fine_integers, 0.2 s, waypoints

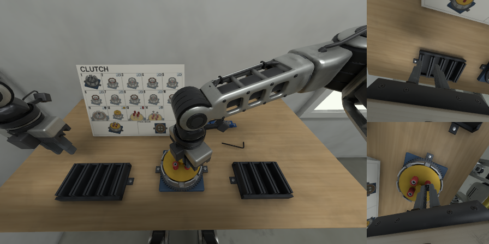R 283 -13 960, 0 0 -100, -83 -56 0, 9. L 310 360 982, 0 0 -100, 0 -100 0, 30. Base. Head 0 47. Camera 120 0 1310, 68 0 -73, 0 -100 0
28319,-1289,96028,27738,-14740,5,857,30998,36000,98211,-31392,21,50,3022,0,0,0,15,8205

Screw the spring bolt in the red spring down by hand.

28321,-1243,96077,30576,-7198,5,2357,31004,35998,98201,-31393,21,56,3022,0,-1,1,18,8204
